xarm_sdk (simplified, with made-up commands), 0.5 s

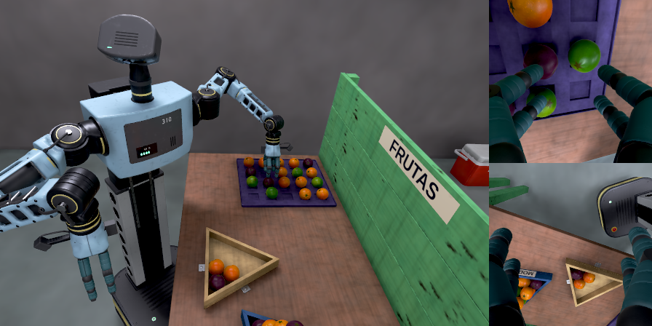R 402 -317 324, 0 0 -100, -96 29 0, 112, tips 19 -66 131, 19 66 131, -19 66 131, -19 -66 131. L 232 475 116, 22 -13 -97, 76 -60 25, 53, tips 19 34 130, 19 -35 131, -19 -35 131, -19 34 131. Base. Camera 891 -398 928, -56 59 -58, 68 73 8
right.set_servo_cartesian([401.8, -316.6, 324.0, -179.8, 0.0, -107.1])
right.set_gripper_position(850)
right.move_thumb(18.6, -65.9, 131.2)
right.move_index(18.6, 65.7, 131.2)
right.move_middle(-18.6, 65.7, 131.2)
right.move_ring(-18.6, -65.7, 131.2)
left.set_servo_cartesian([232.3, 475.5, 115.8, 165.4, -1.7, 52.0])
left.set_gripper_position(402)
left.move_thumb(18.7, 34.4, 130.4)
left.move_index(18.6, -34.6, 130.5)
left.move_middle(-18.6, -34.6, 130.6)
left.move_ring(-18.6, 34.3, 130.9)
base.move(0.0, 0.0, 0.0)

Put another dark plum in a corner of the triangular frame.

right.set_servo_cartesian([402.2, -316.2, 324.1, -179.8, 0.0, -107.1])
left.set_servo_cartesian([214.9, 496.2, 84.3, 165.9, -1.6, 52.0])
left.move_thumb(18.7, 34.6, 130.4)
left.move_index(18.6, -34.9, 130.6)
left.move_middle(-18.6, -34.1, 130.6)
left.move_ring(-18.6, 34.1, 130.9)
base.move(-0.1, 0.0, 0.0)
